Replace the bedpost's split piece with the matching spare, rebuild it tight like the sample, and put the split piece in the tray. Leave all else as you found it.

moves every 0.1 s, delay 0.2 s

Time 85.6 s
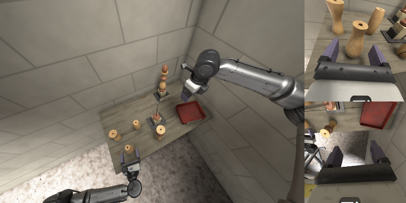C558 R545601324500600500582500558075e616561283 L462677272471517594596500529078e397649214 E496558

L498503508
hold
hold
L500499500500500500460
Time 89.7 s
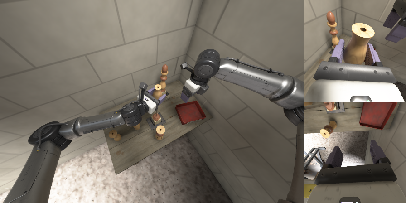C558 R545601324500600500582500558075e616561283 L508604329567518572573500432054e399605275 E496558

hold
hold
hold
hold
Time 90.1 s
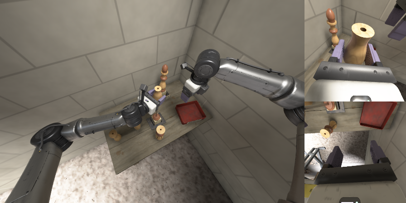C558 R545601324500600500582500558075e616561283 L508605330567518572573500432054e399606275 E496558

L501501500
L503503500
L503505500
L501505500
L500503500
hold
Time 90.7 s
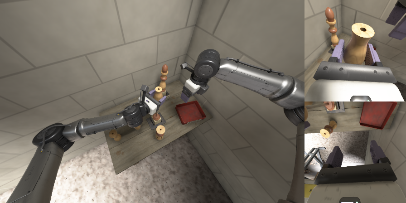C558 R545601324500600500582500558075e616561283 L509607330567518572573500432054e400607275 E496558

L500500500
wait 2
L500503500
L500507500
L500509500
L500507500
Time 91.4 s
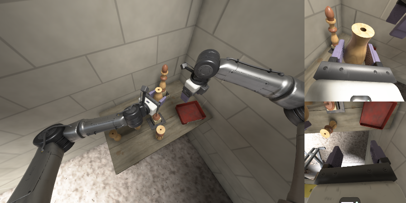C558 R545601324500600500582500558075e616561283 L509608330567518572573500432054e400608274 E496558

L500504500
hold
hold
hold
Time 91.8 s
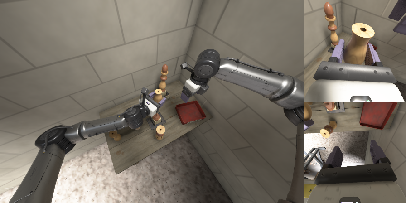C558 R545601324500600500582500558075e616561283 L509611330567518572573500432054e400610273 E496558

L500508500
L500518500
L500529500
L500537500
L500542500
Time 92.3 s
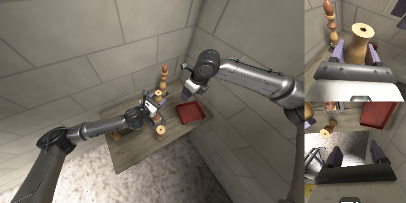C558 R545601324500600500582500558075e616561283 L509616330567518572573500432054e401615270 E496558

L500544500
L500545500
L499544500
L499541499
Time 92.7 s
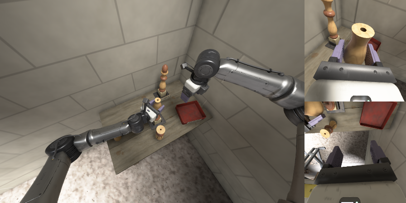C558 R545601324500600500582500558075e616561283 L509634330567518572573500432054e404626263 E496558

L500535500
L500526500
L500518500
L500509500
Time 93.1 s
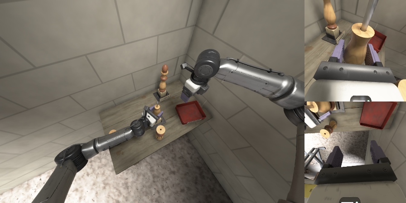C558 R545601324500600500582500558075e616561283 L509651330567518572573500432054e408635255 E496558

hold
hold
hold
L500499500500500500519
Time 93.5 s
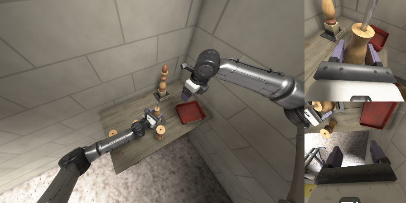C558 R545601324500600500582500558075e616561283 L509655329567518572573500432054e409637254 E496558

hold
hold
hold
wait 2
L499501499
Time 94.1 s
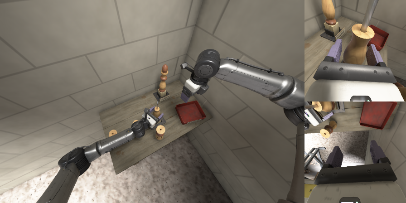C558 R545601324500600500582500558075e616561283 L509655329567518572573500432071e409637254 E496558

L494500494
L488500487
L479499477
L474495471500500500503e471501475
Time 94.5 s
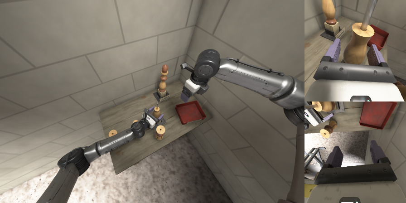C558 R545601324500600500582500558075e615561283 L508655328567518572573500432073e407637253 E496558

L477480473
L484465478500500500504
L493450487
L500441491500500499504
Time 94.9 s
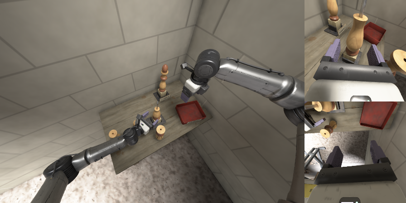C558 R545601324500600500582500558075e616561283 L498649316567518572574500432073e393633246 E496558

L503439487
L504444480
L505459470
L507478462
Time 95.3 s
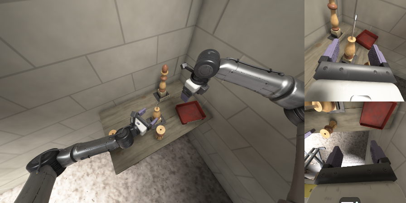C558 R545601324500600500582500558075e616561283 L497627311567517572574499432079e388624253 E496558

L508505460
L507528463
L505546471
L504555480
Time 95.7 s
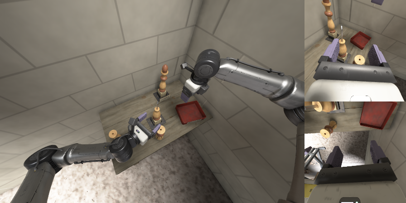C558 R545601324500600500582500558075e616561283 L499617296567518572574499432079e389623254 E496558

L502555487
L502547490
L501536494
L501524496
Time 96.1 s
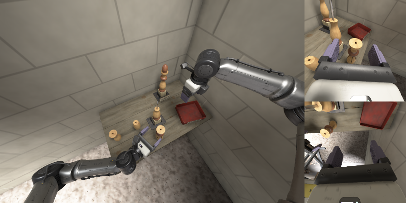C558 R545601324500600500582500558075e616561283 L501639287567517572574499432079e390636238 E496558

L500512499
hold
hold
hold
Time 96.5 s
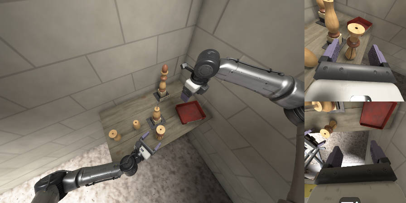C558 R545601324500600500582500558075e616561283 L502650285567517572574499432079e391640231 E496558

hold
L504504504
L508509509
L513514516
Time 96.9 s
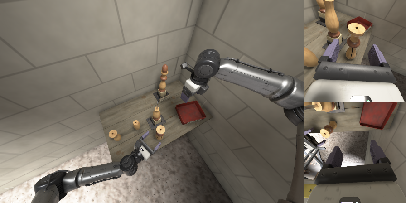C558 R545601324500600500582500558075e616561283 L502651285567517572574499432079e392640232 E496558

L516517520500500501495
L518516521
L518512520500500500492
L515508517
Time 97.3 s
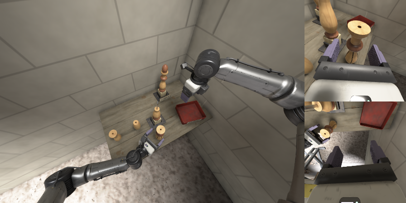C558 R545601324500600500582500558075e616561283 L509658293567518572574500432079e400644236 E496558

L511505512
L506503507
hold
hold
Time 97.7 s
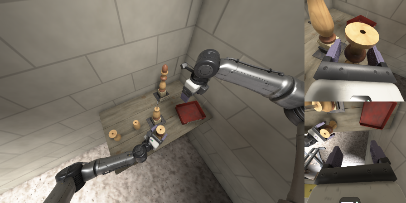C558 R545601324500600500582500558075e616561283 L514660299567518572573500432071e406645239 E496558

L499499499500500500460
L500499500500500500460
L500500500500500500460
hold
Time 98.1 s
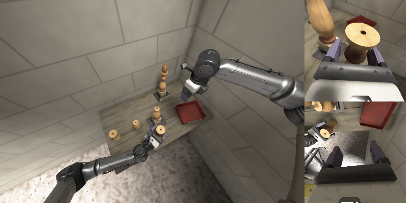C558 R545601324500600500582500558075e616561283 L514660299567518572574500432070e406645239 E496558

L500500500500500500460
L500500500500500500460
L500500500500500500490
L500500500500500500490
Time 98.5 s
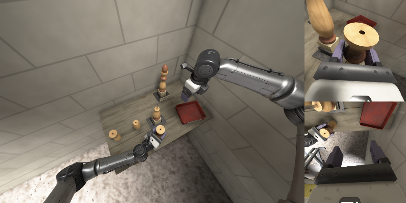C558 R545601324500600500582500558075e616561283 L514660299567518572573500432052e406645239 E496558

L500500500500500500490
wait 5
L500493500
L500485500
L500475500
L500466501500499500500
L499458504500498500500
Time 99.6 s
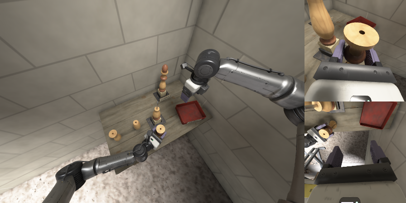C558 R545601324500600500582500558075e616561283 L514657299567518572574500432052e405644241 E496558

L499454507500497500500
L498453511500496500500
L497453515501496500500
L497454519501496500500
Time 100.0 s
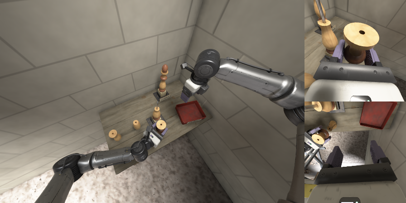C558 R545601324500600500582500558075e616561283 L513640300565518574575500434052e404637250 E496558

L496456522500495500500
L496458525500495500500
L495463528500495500500e505479522
L493474534500496500500e503482517
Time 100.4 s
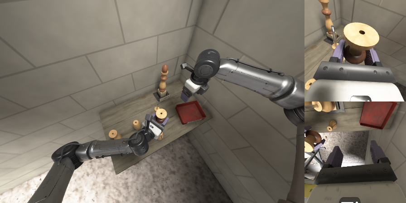C558 R545601324500600500582500558075e616561283 L512620308560518578580500439052e405628261 E496558

L493487538500497500500
L494498534500498500500
L495504526
L497510514500499500500
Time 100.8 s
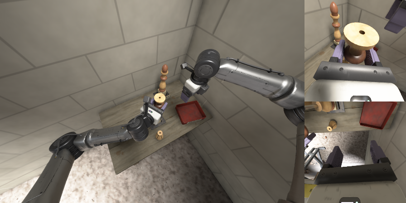C558 R545601324500600500582500558075e616561283 L509608325554518582583500445052e406619270 E496558

L499513505
L500510500
hold
hold
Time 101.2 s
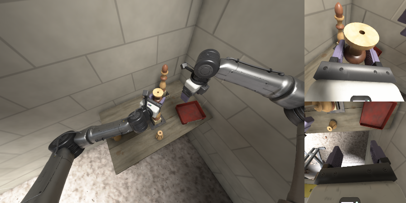C558 R545601324500600500582500558075e616561283 L508612330554518583584500445052e406620270 E496558

hold
hold
L501502499
L502504499
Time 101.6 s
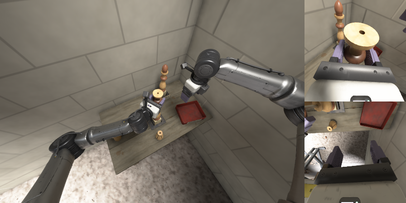C558 R545601324500600500582500558075e616561283 L508613330554518582584500445052e406620269 E496558

L501505500
L500505500
L500503500
hold
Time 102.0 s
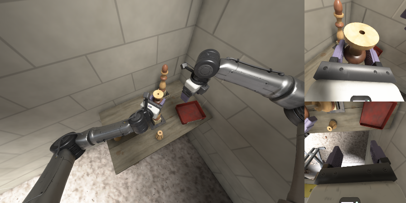C558 R545601324500600500582500558075e616561283 L508615330554518583584500446052e407621269 E496558

hold
L500503501
L500507501
L500509500
L500508500
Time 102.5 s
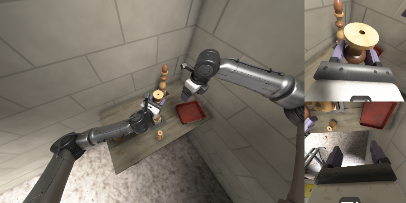C558 R545601324500600500582500558075e616561283 L509616330554518582584500445052e407622268 E496558

hold
hold
hold
L500506500
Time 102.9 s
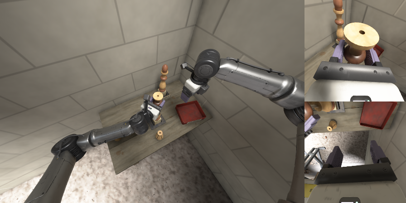C558 R545601324500600500582500558075e616561283 L509619330554518583584500446052e407623267 E496558

L500512500
L500515500
L499516500
L499521500
